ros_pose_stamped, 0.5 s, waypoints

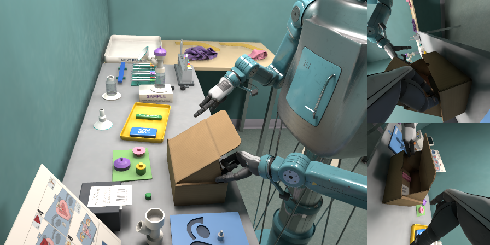R 398 -160 154, 44 -20 -87, 71 67 21, 71, tips 15 -12 123, 15 104 124, 6 44 74. L 422 124 101, 86 -8 -51, 5 100 -7, 0, tips 17 -32 125, 20 -45 124, 6 -45 62. Base. Camera 681 766 684, -19 -84 -52, -98 18 6
right_pose: {position: {x: 0.3980, y: -0.1602, z: 0.1537}, orientation: {x: 0.406, y: 0.879, z: 0.001, w: 0.252}}
right_gripper: {position: 0.0712}
right_thumb: {thumb_x: 0.0154, thumb_y: -0.0124, thumb_z: 0.1230}
right_index: {index_x: 0.0152, index_y: 0.1040, index_z: 0.1243}
right_middle: {middle_x: 0.0060, middle_y: 0.0436, middle_z: 0.0740}
left_pose: {position: {x: 0.4224, y: 0.1237, z: 0.1012}, orientation: {x: 0.002, y: 0.868, z: -0.044, w: 0.494}}
left_gripper: {position: 0.0000}
left_thumb: {thumb_x: 0.0166, thumb_y: -0.0325, thumb_z: 0.1245}
left_index: {index_x: 0.0202, index_y: -0.0453, index_z: 0.1239}
left_middle: {middle_x: 0.0064, middle_y: -0.0451, middle_z: 0.0624}
base: {forward: 0.0000, left: 0.0000, turn_left: 0.000}

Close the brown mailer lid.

right_pose: {position: {x: 0.4329, y: -0.1608, z: 0.1795}, orientation: {x: 0.604, y: 0.795, z: 0.001, w: 0.050}}
right_gripper: {position: 0.0710}
right_thumb: {thumb_x: 0.0155, thumb_y: -0.0126, thumb_z: 0.1232}
right_index: {index_x: 0.0150, index_y: 0.1060, index_z: 0.1241}
right_middle: {middle_x: 0.0062, middle_y: 0.0439, middle_z: 0.0738}
left_pose: {position: {x: 0.4226, y: 0.1243, z: 0.1000}, orientation: {x: 0.002, y: 0.869, z: -0.044, w: 0.493}}
left_thumb: {thumb_x: 0.0191, thumb_y: -0.0416, thumb_z: 0.1221}
left_index: {index_x: 0.0195, index_y: -0.0355, index_z: 0.1193}
left_middle: {middle_x: 0.0064, middle_y: -0.0449, middle_z: 0.0626}
base: {forward: 0.0000, left: -0.0002, turn_left: 0.000}
